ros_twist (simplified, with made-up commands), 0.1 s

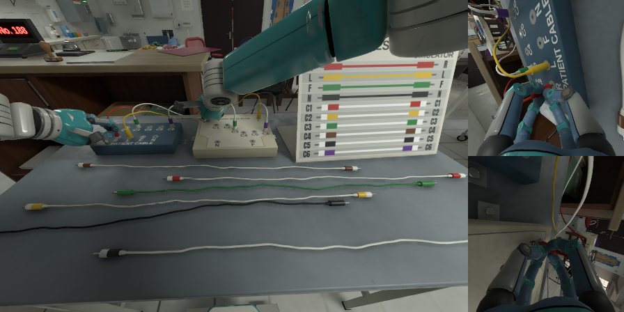R 647 61 911, 72 24 -65, 65 -56 52, 1, tips 0 -2 120, 12 0 122, 0 13 121, -6 0 122. L 545 327 911, 76 -19 -63, -63 -46 -62, 1, tips 0 3 120, 13 0 122, 0 -11 122, -5 0 122. Base. Head -2 41. Camera 159 -3 1150, 75 -3 -66, -4 -100 0

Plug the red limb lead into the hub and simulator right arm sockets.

right_twist: {linear: {x: 0.000, y: 0.000, z: 0.000}, angular: {x: 0.00, y: 0.00, z: 0.00}}
right_gripper: {position: 0.000}
right_thumb: {thumb_x: 0.000, thumb_y: 0.000, thumb_z: 0.000}
right_index: {index_x: 0.000, index_y: 0.000, index_z: 0.000}
right_middle: {middle_x: 0.000, middle_y: 0.000, middle_z: 0.000}
right_ring: {ring_x: 0.000, ring_y: 0.000, ring_z: 0.000}
left_twist: {linear: {x: 0.002, y: 0.001, z: -0.004}, angular: {x: 0.00, y: 0.00, z: 0.00}}
left_gripper: {position: 0.000}
left_thumb: {thumb_x: 0.000, thumb_y: 0.000, thumb_z: 0.000}
left_index: {index_x: 0.000, index_y: 0.000, index_z: 0.000}
left_middle: {middle_x: 0.000, middle_y: 0.000, middle_z: 0.000}
left_ring: {ring_x: 0.000, ring_y: 0.000, ring_z: 0.000}
cmd_vel: {linear: {x: 0.000, y: 0.000}, angular: {z: 0.00}}
head: {pan: 0.00, tilt: 0.00}
